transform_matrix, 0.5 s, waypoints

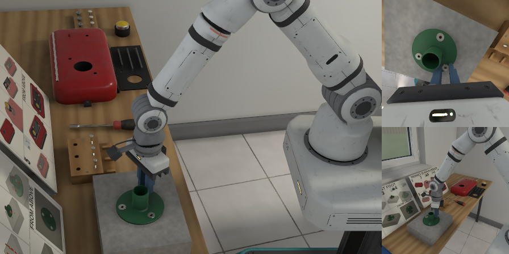R 548 97 97, 1 0 -100, 58 -81 1, 17. Base. Camera 573 1061 1065, -10 -77 -63, -100 6 7
matrix: 0.814 0.581 0.011 0.548 0.581 -0.814 0.000 0.097 0.009 0.006 -1.000 0.097; gripper: 0.017
base: 0.000 0.000 0.000

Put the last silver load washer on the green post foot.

matrix: 0.810 0.587 0.011 0.549 0.587 -0.810 0.001 0.097 0.010 0.006 -1.000 0.088; gripper: 0.013
